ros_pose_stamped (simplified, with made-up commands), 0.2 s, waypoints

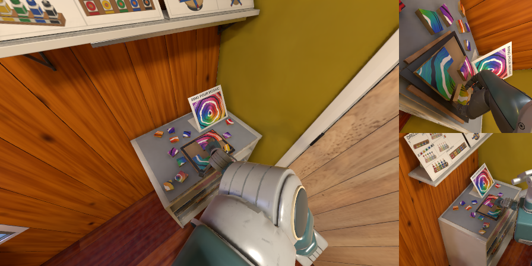R 268 -443 912, -15 -49 -86, 95 -33 2, 24, tips 15 20 125, 15 73 126, 7 45 62, -10 43 56, -22 41 51. Base. Head -53 49. Camera 97 -66 1557, 40 -52 -76, -80 -60 0
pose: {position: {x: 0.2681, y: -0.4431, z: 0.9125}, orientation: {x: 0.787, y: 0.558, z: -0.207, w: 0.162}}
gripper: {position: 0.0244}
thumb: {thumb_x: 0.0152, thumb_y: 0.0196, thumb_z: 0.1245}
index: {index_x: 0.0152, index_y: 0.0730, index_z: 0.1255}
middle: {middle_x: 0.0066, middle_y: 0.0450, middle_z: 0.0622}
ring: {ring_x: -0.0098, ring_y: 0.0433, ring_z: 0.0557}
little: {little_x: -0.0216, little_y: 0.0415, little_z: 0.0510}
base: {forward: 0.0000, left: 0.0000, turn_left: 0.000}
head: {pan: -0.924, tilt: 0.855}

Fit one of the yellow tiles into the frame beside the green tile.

pose: {position: {x: 0.2672, y: -0.4433, z: 0.9092}, orientation: {x: 0.790, y: 0.554, z: -0.207, w: 0.160}}
gripper: {position: 0.0092}
thumb: {thumb_x: 0.0154, thumb_y: 0.0288, thumb_z: 0.1226}
index: {index_x: 0.0162, index_y: 0.0647, index_z: 0.1239}
middle: {middle_x: 0.0066, middle_y: 0.0442, middle_z: 0.0630}
ring: {ring_x: -0.0099, ring_y: 0.0436, ring_z: 0.0555}
little: {little_x: -0.0212, little_y: 0.0415, little_z: 0.0510}
base: {forward: -0.0002, left: 0.0000, turn_left: 0.000}
head: {pan: -0.923, tilt: 0.853}
